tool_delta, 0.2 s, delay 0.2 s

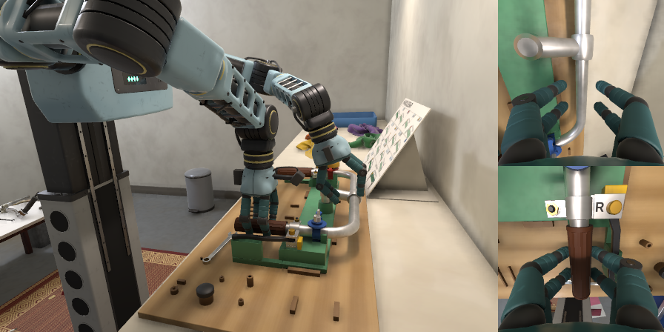R 7 297 595, -2 100 0, -32 -1 -95, 23, tips 19 -21 131, 19 19 131, -19 20 131, -19 -20 131. L 211 258 670, 35 93 -11, 88 -37 -29, 40, tips 18 28 131, 19 -28 131, -19 -28 131, -19 28 131. Base. Camera 364, -2 26 96, 100 6 0

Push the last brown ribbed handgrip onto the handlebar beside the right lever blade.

R500500500500500500485t500504499i500493498m500494498r500507498 L498500537499499500499t500500500i500500500m500500500r500500500 B500500500
